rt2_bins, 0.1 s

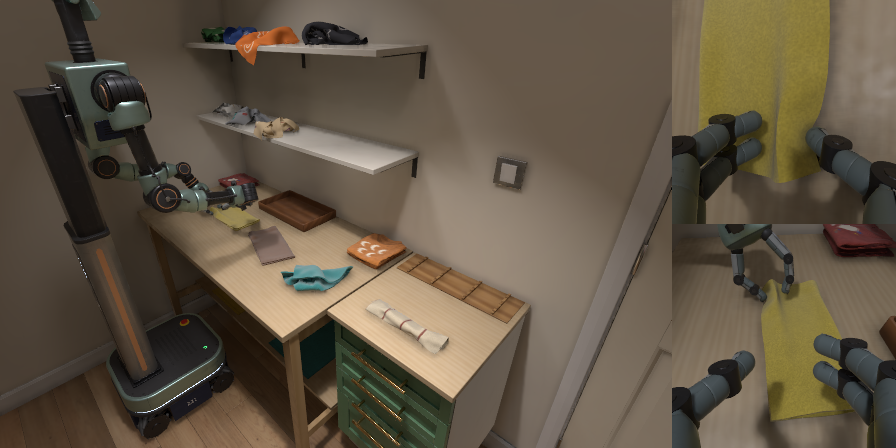R 420 -100 122, 11 84 -53, 99 -9 6, 44, tips 0 -31 146, 12 30 147, -12 30 147. L 425 118 27, 36 -38 -86, -92 -1 -38, 33, tips 0 25 146, 12 -24 146, -12 -25 146. Base. Camera -255 -1495 816, 60 65 -48, 72 -69 -3

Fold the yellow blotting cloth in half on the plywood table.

0 128 128 128 128 128 128 166 128 128 128 128 128 128 128 128 128 127 128 128 131 132 131 205 128 125 127 128 131 127 128 131 127 128 128 128
